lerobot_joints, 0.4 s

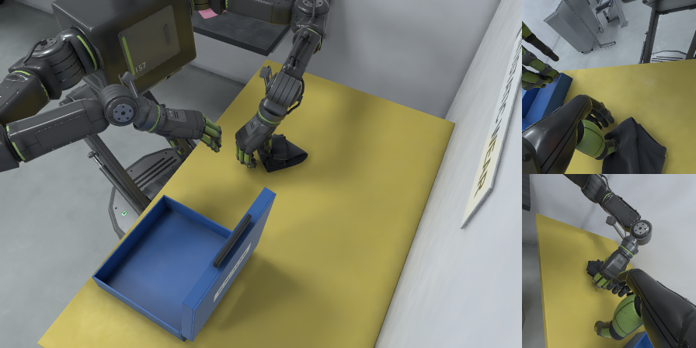R joints 106 64 -95 136 -92 46 -162, 363 -103 133, 9 14 -99, 52 84 17, 61, tips 15 9 124, 21 85 126, 4 85 125, -12 85 122, -27 87 110. L joints 87 25 -87 92 106 -79 -57, 430 33 33, 13 20 -97, 51 82 24, 26, tips 14 -25 125, 21 -66 125, 4 -66 125, -12 -66 122, -28 -68 109. Torso joints 299. Base. Camera 921 -498 906, -40 44 -80, 74 67 0
{"right_j1.pos": 105.6, "right_j2.pos": 64.2, "right_j3.pos": -95.0, "right_j4.pos": 135.7, "right_j5.pos": -92.1, "right_j6.pos": 46.5, "right_j7.pos": -161.6, "right_grip.pos": 64, "right_thumb_x.pos": 14.8, "right_thumb_y.pos": 8.6, "right_thumb_z.pos": 124.2, "right_index_x.pos": 20.8, "right_index_y.pos": 84.7, "right_index_z.pos": 125.5, "right_middle_x.pos": 3.8, "right_middle_y.pos": 84.6, "right_middle_z.pos": 125.2, "right_ring_x.pos": -12.2, "right_ring_y.pos": 85.3, "right_ring_z.pos": 122.0, "right_little_x.pos": -27.4, "right_little_y.pos": 87.4, "right_little_z.pos": 109.6, "left_j1.pos": 86.5, "left_j2.pos": 24.8, "left_j3.pos": -86.7, "left_j4.pos": 91.9, "left_j5.pos": 105.7, "left_j6.pos": -78.6, "left_j7.pos": -56.8, "left_grip.pos": 28, "left_thumb_x.pos": 13.8, "left_thumb_y.pos": -24.6, "left_thumb_z.pos": 124.5, "left_index_x.pos": 21.1, "left_index_y.pos": -66.1, "left_index_z.pos": 124.9, "left_middle_x.pos": 4.3, "left_middle_y.pos": -66.0, "left_middle_z.pos": 125.2, "left_ring_x.pos": -12.3, "left_ring_y.pos": -66.0, "left_ring_z.pos": 121.9, "left_little_x.pos": -27.6, "left_little_y.pos": -68.1, "left_little_z.pos": 109.4, "t1.pos": 298.6, "forward.pos": 0.0, "left.pos": 0.0, "turn_left.pos": 0.0}

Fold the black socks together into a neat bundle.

{"right_j1.pos": 105.6, "right_j2.pos": 64.1, "right_j3.pos": -95.0, "right_j4.pos": 135.7, "right_j5.pos": -92.3, "right_j6.pos": 46.5, "right_j7.pos": -161.3, "right_grip.pos": 64, "right_thumb_x.pos": 14.7, "right_thumb_y.pos": 9.4, "right_thumb_z.pos": 124.3, "right_index_x.pos": 20.9, "right_index_y.pos": 84.5, "right_index_z.pos": 125.1, "right_middle_x.pos": 3.8, "right_middle_y.pos": 84.8, "right_middle_z.pos": 125.2, "right_ring_x.pos": -12.2, "right_ring_y.pos": 85.5, "right_ring_z.pos": 122.0, "right_little_x.pos": -27.3, "right_little_y.pos": 87.4, "right_little_z.pos": 109.6, "left_j1.pos": 86.7, "left_j2.pos": 24.9, "left_j3.pos": -86.5, "left_j4.pos": 92.1, "left_j5.pos": 105.9, "left_j6.pos": -78.8, "left_j7.pos": -56.8, "left_grip.pos": 28, "left_thumb_x.pos": 15.0, "left_thumb_y.pos": -23.8, "left_thumb_z.pos": 124.4, "left_index_x.pos": 21.1, "left_index_y.pos": -69.1, "left_index_z.pos": 125.9, "left_middle_x.pos": 4.3, "left_middle_y.pos": -68.9, "left_middle_z.pos": 125.2, "left_ring_x.pos": -12.3, "left_ring_y.pos": -69.0, "left_ring_z.pos": 121.9, "left_little_x.pos": -27.6, "left_little_y.pos": -71.1, "left_little_z.pos": 109.4, "t1.pos": 298.6, "forward.pos": 0.0, "left.pos": 0.0, "turn_left.pos": 0.0}
